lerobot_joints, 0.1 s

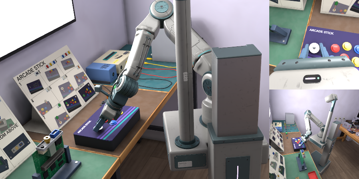R joints -31 53 70 135 -123 51 -76, 99 489 81, 11 62 -78, 99 -16 1, 37. Torso joints 495. Base. Camera -1238 284 867, 90 3 -43, -1 -100 -9
{"j1.pos": -30.8, "j2.pos": 53.1, "j3.pos": 70.0, "j4.pos": 134.6, "j5.pos": -122.7, "j6.pos": 50.9, "j7.pos": -75.8, "grip.pos": 34, "t1.pos": 494.8, "forward.pos": 0.0, "left.pos": 0.0, "turn_left.pos": 0.0}

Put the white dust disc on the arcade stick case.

{"j1.pos": -31.2, "j2.pos": 53.9, "j3.pos": 69.2, "j4.pos": 134.6, "j5.pos": -123.9, "j6.pos": 51.3, "j7.pos": -75.2, "grip.pos": 28, "t1.pos": 494.8, "forward.pos": 0.0, "left.pos": 0.0, "turn_left.pos": 0.0}
